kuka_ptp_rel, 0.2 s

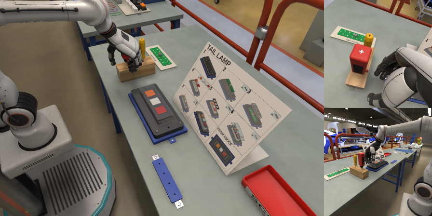R joints 15 -12 108 -8 71 -12, 517 -39 989, -14 32 -94, 91 -32 -25, 54, tips 21 29 177, 30 104 178, 6 104 178, -18 105 173, -39 108 155. Torso joints 322. Base. Camera 206 -824 1533, 39 58 -72, 83 -56 0

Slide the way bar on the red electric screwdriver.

PTP_REL {A1 -0.80, A2 -0.01, A3 0.22, A4 0.02, A5 -0.49, A6 1.27}
GRIP(53.7)
